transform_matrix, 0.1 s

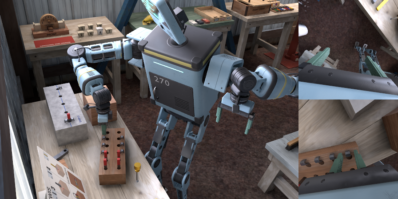R 396 -204 90, 0 0 -100, -76 -65 0, 34. L 290 405 361, 0 0 -100, 0 -100 0, 110. Base. Camera 1240 649 1095, -68 -47 -56, -58 81 3
right matrix: 0.650 -0.760 0.001 0.396 -0.760 -0.650 -0.001 -0.204 0.001 0.000 -1.000 0.090; gripper: 0.034
left matrix: 1.000 0.000 -0.001 0.290 0.000 -1.000 0.001 0.405 -0.001 -0.001 -1.000 0.361; gripper: 0.110
base: 0.000 0.000 0.000

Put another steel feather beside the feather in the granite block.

right matrix: 0.650 -0.760 0.003 0.396 -0.760 -0.650 0.000 -0.204 0.002 -0.002 -1.000 0.083
